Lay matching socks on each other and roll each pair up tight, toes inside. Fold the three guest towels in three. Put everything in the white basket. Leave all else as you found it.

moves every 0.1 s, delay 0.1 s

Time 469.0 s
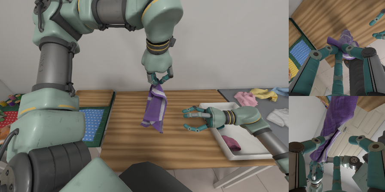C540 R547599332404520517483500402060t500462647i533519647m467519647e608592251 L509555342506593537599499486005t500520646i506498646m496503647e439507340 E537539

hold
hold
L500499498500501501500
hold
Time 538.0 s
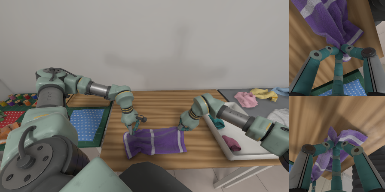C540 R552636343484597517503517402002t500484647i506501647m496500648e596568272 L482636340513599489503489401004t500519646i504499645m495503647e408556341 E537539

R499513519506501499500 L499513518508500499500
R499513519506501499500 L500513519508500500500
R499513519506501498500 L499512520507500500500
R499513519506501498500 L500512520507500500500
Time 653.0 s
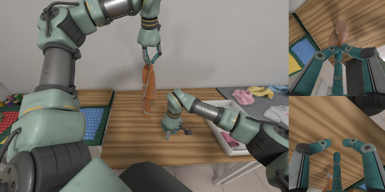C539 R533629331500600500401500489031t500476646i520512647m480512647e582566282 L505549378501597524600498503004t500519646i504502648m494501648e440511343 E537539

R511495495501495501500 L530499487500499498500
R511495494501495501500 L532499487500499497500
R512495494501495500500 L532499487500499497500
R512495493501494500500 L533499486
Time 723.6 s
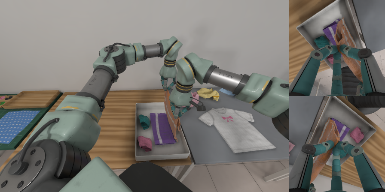C538 R540596340500600500400500490002t500484647i506502648m497500648e585539286 L535593390500600500600500510002t500516647i507499648m497499648e471537357 E537539

R487502498 L487502498
R488504498 L488503497
R489504497 L488504497
R489505497 L489505497
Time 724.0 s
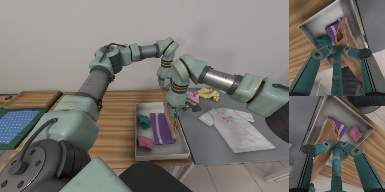C538 R536597340500600500400500490002t500484647i506502648m497500648e583540287 L531594390500600500599500510002t500516647i507499648m497499648e467538358 E537539

R490505497 L490505498
R491504498 L492504498
R494503498 L494503498
R496502498 L496501498
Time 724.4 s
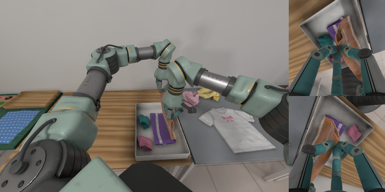C538 R533599339500600500400500490002t500484647i506502648m497500648e581541288 L528596389500600500599500510002t500516647i507499648m497499648e464539358 E537539

hold
hold
hold
hold
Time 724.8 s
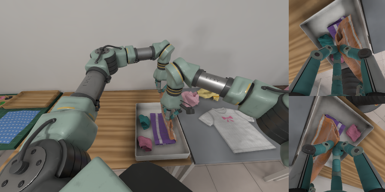C538 R532599339500600500400500490002t500484647i506502648m497500648e580542288 L527597389500600500599500510002t500516647i507499648m497499648e463539358 E537539

hold
hold
hold
hold
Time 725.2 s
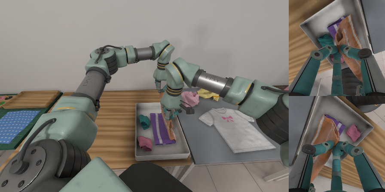C538 R532599339500600500400500490002t500484647i506502648m497500648e580542288 L527597389500600500599500510002t500516647i507499648m497499648e463539358 E537539

hold
hold
hold
R498500498 L498500498
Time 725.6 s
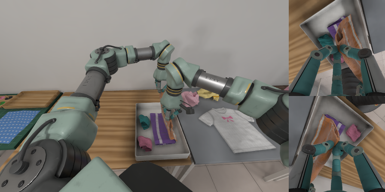C538 R532599339500600500400500490002t500484647i506502648m497500648e580542288 L527597389500600500599500510002t500516647i507499648m497499648e463539358 E537539

R496501498 L495501498
R493503498 L492503498
R490505498501499500500 L490505498
R488507498 L488507498
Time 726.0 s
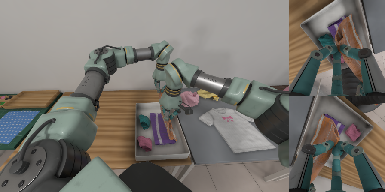C538 R530600339500600500400500490002t500484647i506502648m497500648e580542288 L525598389500600500599500510002t500516647i507499648m497499648e462539358 E537539

R487508497 L487508498
R488509497 L487509498499500500500
R488510497 L488510497
R489511498 L489510498
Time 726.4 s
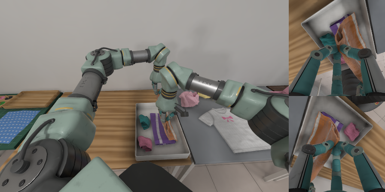C538 R527603339500600501401500489002t500484647i506502648m497500648e578544289 L521601389500600500599500510002t500516647i507499648m497499648e458541358 E537539

R490511498 L490511497
R491511498 L490512498
R491512498 L490513498
R491513498 L491514498
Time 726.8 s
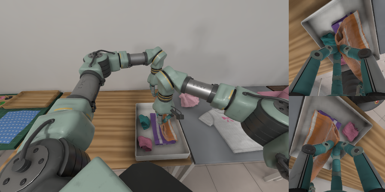C538 R524607339500600500401500489002t500484647i506502648m497500648e575547290 L518605389500600499599500510002t500516647i507499648m497499648e455543358 E537539

R492513498 L492514498
R492513498 L493514498
R493513497 L492514498
R493513497 L493514498
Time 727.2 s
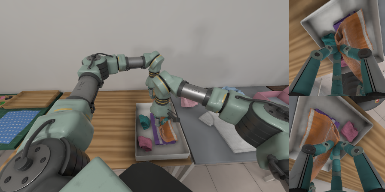C538 R521611339500600500401500489002t500484647i506502648m497500648e573550291 L516610389500600499599500510002t500516647i507499648m497499648e452546358 E537539

R493513497 L493514497
R493513498 L493515497
R493513498 L493514498
R494513498 L493514498
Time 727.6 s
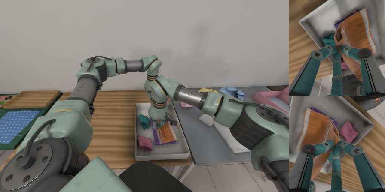C538 R519616339500600500401500489002t500484647i506502648m497500648e572553291 L513615389500600499599500510002t500516647i507499648m497499648e450549358 E537539

R494513498 L494514498
R495512498 L494515498
R495513498 L495515498
R495512498 L495514498
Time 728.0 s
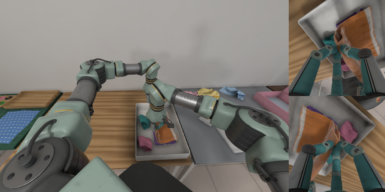C538 R517620338500600500401500489002t500484647i506502648m497500648e570556292 L512620389500600499599500510002t500516647i507499648m497499648e449551358 E537539

R495511498 L496513498
R496509498 L497510498
R497507498 L497508498
hold
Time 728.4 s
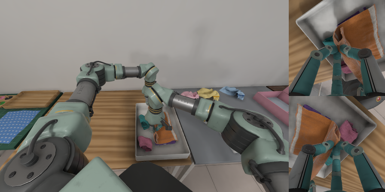C538 R515624338500600500401500489002t500484647i506502648m497500648e569559292 L510624388500600499599500510002t500516647i507499648m497499648e448554358 E537539

hold
hold
L500499498
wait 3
R501500498 L500501499
R501501498 L500504499
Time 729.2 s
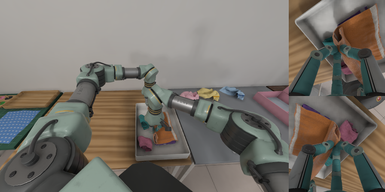C538 R515625338500600500401500489002t500484647i506502648m497500648e568560292 L510625388500600499599500510002t500516647i507499648m497499648e447555358 E537539

R502502498 L501507499501499500500
R502502499500500501500 L502509499
R504502499 L504507499501499501500
R506500499499500502500 L506504499
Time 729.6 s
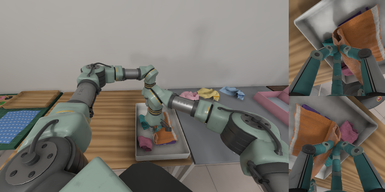C538 R515626338500600500401500489002t500484647i506502648m497500648e569560292 L510627389500600500599500511002t500516647i507499648m497499648e448556358 E537539

R510499499499500503500e509506497 L509500499500500502500
R514497499499500503500e512507496 L512498498500500503500
R516497499500500504500e516507495 L514497498500500504500
R517498499500500504500 L515496499500500504500
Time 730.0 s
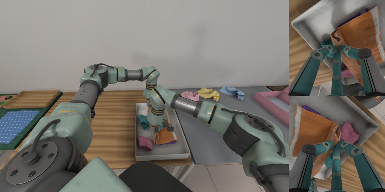C538 R518626339497600500401497489002t500484647i506502648m497500648e571561291 L512629389498600500599502511002t500516647i507499648m497499648e451556358 E537539

R516498499500500504500 L515497499500500504500
R516499499500500504500 L514498499500500504500
R515499498 L514499499500500504500
R516500498500500503500 L514500499500500504500
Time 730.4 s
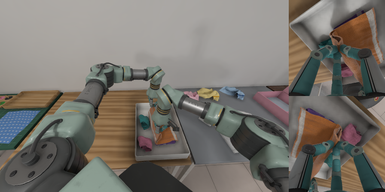C538 R522626339493600499401493489002t500484647i506502648m497500648e576563290 L516628389494600500599506511002t500516647i507499648m497499648e457556359 E537539

R515501499499500504500 L514500499500500504500
R516501499499500504500 L514500499500500504500
R515502499499500504500 L514501499500500504500
R515502499500500504500 L514501499500500504500
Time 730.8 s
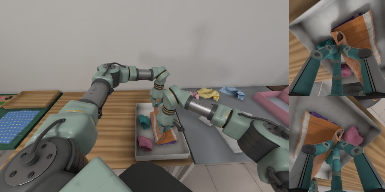C538 R527627339489599499401489489002t500484647i506502648m497500648e581564288 L521629389490599499599510511002t500515647i507499648m497499648e464555359 E537539

R515502499 L514501498
R514502499500500503500 L513502498500500503500
R514503499500500503500 L513503499
R513504499 L513504499500500503500
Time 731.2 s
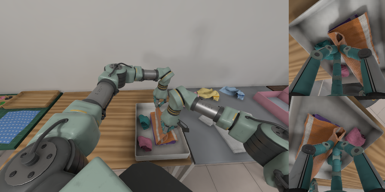C538 R532628339486599498402486489002t500484647i506502648m497500648e585566286 L525630389486599499598514511002t500515647i507498648m497499648e471556359 E537539

R514506499500500503500 L513505499
R514507499 L513505498500500503500
R514507499500500503500 L513506498
R513507499 L513506498500501503500
